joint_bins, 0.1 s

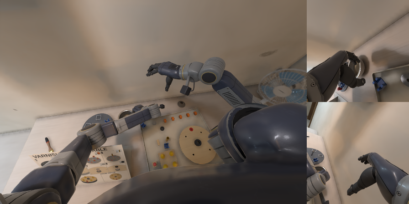R joints 79 63 -75 129 73 -56 3, 432 -150 421, 32 27 -91, 70 58 42, 96, tips 15 -12 123, 21 106 124, 4 106 125, -13 107 122, -28 104 102. L joints -10 44 -79 66 7 -98 86, 439 -19 100, -9 32 -94, -96 -27 0, 56, tips 14 -11 125, 24 -82 126, 6 -82 125, -10 -40 66, -21 -39 60. Torso joints 689. Base. Head -17 57. Camera 100 -23 786, 52 -16 -84, -30 -95 0

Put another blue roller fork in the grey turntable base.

127 129 129 128 128 128 129 255 128 128 128 128 128 128 128 128 128 128 128 128 128 128 128 114 128 135 114 134 123 137 148 128 128 128 128 128 128 128 128 128 128 128 128 128 128 128 127 128 128 128 128 128
